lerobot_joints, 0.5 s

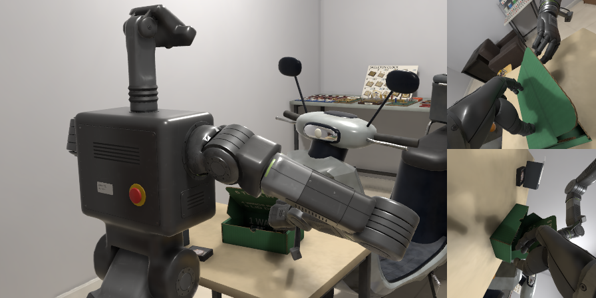R joints 23 69 -56 131 14 -17 -30, 396 -157 878, 87 10 -49, -11 99 0, 16, tips 15 31 124, 24 62 125, 6 62 125, -10 40 65, -21 39 58. L joints 75 29 -78 92 89 -57 -23, 471 -3 911, 1 -4 -100, -16 99 -4, 80, tips 15 0 124, 24 -94 125, 6 -94 125, -10 -40 66, -21 -39 59. Torso joints 295. Base. Camera -787 -795 1407, 79 58 -22, 58 -81 -4
{"right_j1.pos": 22.9, "right_j2.pos": 68.7, "right_j3.pos": -56.3, "right_j4.pos": 131.1, "right_j5.pos": 13.8, "right_j6.pos": -16.9, "right_j7.pos": -29.7, "right_grip.pos": 16, "right_thumb_x.pos": 15.0, "right_thumb_y.pos": 31.3, "right_thumb_z.pos": 124.3, "right_index_x.pos": 24.3, "right_index_y.pos": 61.6, "right_index_z.pos": 125.2, "right_middle_x.pos": 6.4, "right_middle_y.pos": 62.3, "right_middle_z.pos": 125.1, "right_ring_x.pos": -10.0, "right_ring_y.pos": 40.1, "right_ring_z.pos": 65.3, "right_little_x.pos": -21.5, "right_little_y.pos": 39.4, "right_little_z.pos": 58.1, "left_j1.pos": 74.9, "left_j2.pos": 29.2, "left_j3.pos": -78.5, "left_j4.pos": 92.4, "left_j5.pos": 89.3, "left_j6.pos": -56.7, "left_j7.pos": -23.4, "left_grip.pos": 83, "left_thumb_x.pos": 15.0, "left_thumb_y.pos": 0.3, "left_thumb_z.pos": 124.3, "left_index_x.pos": 24.2, "left_index_y.pos": -94.5, "left_index_z.pos": 125.4, "left_middle_x.pos": 6.2, "left_middle_y.pos": -94.5, "left_middle_z.pos": 125.1, "left_ring_x.pos": -9.9, "left_ring_y.pos": -40.2, "left_ring_z.pos": 66.1, "left_little_x.pos": -21.2, "left_little_y.pos": -39.4, "left_little_z.pos": 59.2, "t1.pos": 294.7, "forward.pos": 0.0, "left.pos": 0.0, "turn_left.pos": 0.0}

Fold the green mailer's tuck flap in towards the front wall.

{"right_j1.pos": 36.2, "right_j2.pos": 67.0, "right_j3.pos": -56.2, "right_j4.pos": 133.7, "right_j5.pos": 33.5, "right_j6.pos": -45.3, "right_j7.pos": -19.8, "right_grip.pos": 16, "right_thumb_x.pos": 15.0, "right_thumb_y.pos": 31.3, "right_thumb_z.pos": 124.0, "right_index_x.pos": 24.3, "right_index_y.pos": 61.7, "right_index_z.pos": 125.3, "right_middle_x.pos": 6.4, "right_middle_y.pos": 62.5, "right_middle_z.pos": 125.1, "right_ring_x.pos": -10.1, "right_ring_y.pos": 40.6, "right_ring_z.pos": 65.0, "right_little_x.pos": -21.3, "right_little_y.pos": 39.4, "right_little_z.pos": 59.1, "left_j1.pos": 71.1, "left_j2.pos": 29.4, "left_j3.pos": -80.0, "left_j4.pos": 92.9, "left_j5.pos": 86.0, "left_j6.pos": -53.6, "left_j7.pos": -23.7, "left_grip.pos": 83, "left_thumb_x.pos": 15.7, "left_thumb_y.pos": 0.0, "left_thumb_z.pos": 124.4, "left_index_x.pos": 23.4, "left_index_y.pos": -94.4, "left_index_z.pos": 125.4, "left_middle_x.pos": 6.1, "left_middle_y.pos": -94.6, "left_middle_z.pos": 125.1, "left_ring_x.pos": -10.0, "left_ring_y.pos": -40.2, "left_ring_z.pos": 66.0, "left_little_x.pos": -21.2, "left_little_y.pos": -39.5, "left_little_z.pos": 58.4, "t1.pos": 294.5, "forward.pos": 0.0, "left.pos": -0.1, "turn_left.pos": 0.0}
